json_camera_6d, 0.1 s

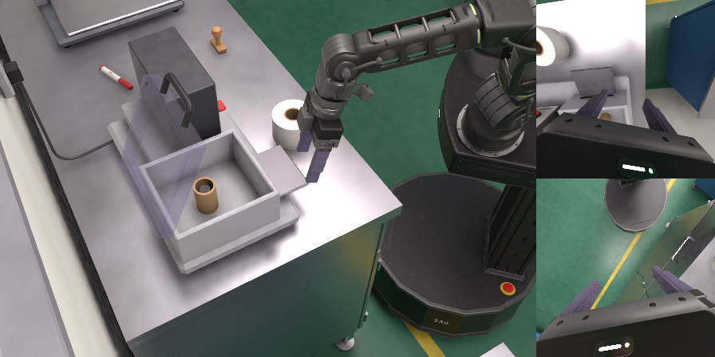R 278 -542 1583, 2 62 79, -28 76 -59, 110. L 82 -35 1192, -18 67 72, 17 75 -64, 76. Camera 1133, -2 -62 -79
{"right": {"position": [0.278, -0.542, 1.583], "rotation": [0.959, 0.207, -0.193, -0.282, 0.759, -0.587], "gripper": 0.110}, "left": {"position": [0.082, -0.035, 1.192], "rotation": [0.969, -0.006, 0.249, 0.170, 0.747, -0.643], "gripper": 0.076}}

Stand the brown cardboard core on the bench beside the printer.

{"right": {"position": [0.278, -0.542, 1.583], "rotation": [0.959, 0.207, -0.193, -0.282, 0.759, -0.588], "gripper": 0.110}, "left": {"position": [0.036, -0.049, 1.209], "rotation": [0.939, -0.038, 0.341, 0.257, 0.736, -0.626], "gripper": 0.076}}
